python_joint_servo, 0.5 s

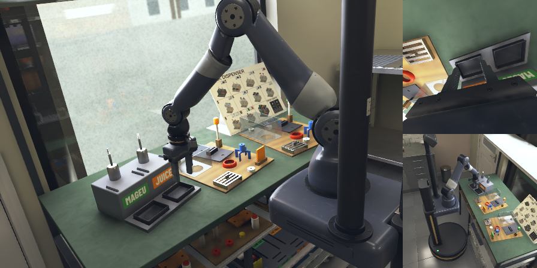R joints -28 44 90 -2 42 19, 479 217 108, 8 2 -100, -18 98 0, 51. Torso joints 586. Base. Camera -348 718 620, 75 -55 -37, -62 -77 -13
arm.servo_j([-0.487, 0.766, 1.565, -0.030, 0.735, 0.328])
arm.gripper.move(0.051)
torso.move(0.586)
base.move(0.000, 0.000, 0.000)

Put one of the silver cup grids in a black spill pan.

arm.servo_j([-0.245, 0.655, 1.732, -0.003, 0.731, 0.126])
arm.gripper.move(0.031)
